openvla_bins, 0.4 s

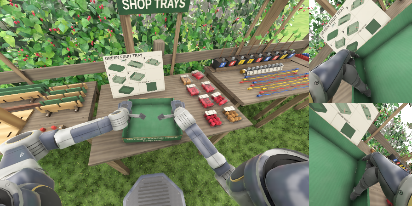R 123 52 673, 6 40 91, -2 -92 40, 83, tips 11 -22 118, 15 106 124, 6 45 70, -10 40 66, -22 39 59. L -159 55 673, -8 42 91, 4 91 -41, 81, tips 12 21 119, 15 -105 124, 7 -44 69, -10 -40 66, -22 -39 60. Base. Head -6 49. Camera 580, 0 -66 -75

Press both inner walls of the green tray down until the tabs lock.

128 129 129 126 129 128 158 130 135 130 128 128 128 128 128 128 128 128 128 128 128 128 128 129 129 126 128 127 160 129 122 130 128 128 128 128 127 128 128 128 128 128 128 128 128 128 128 128 128
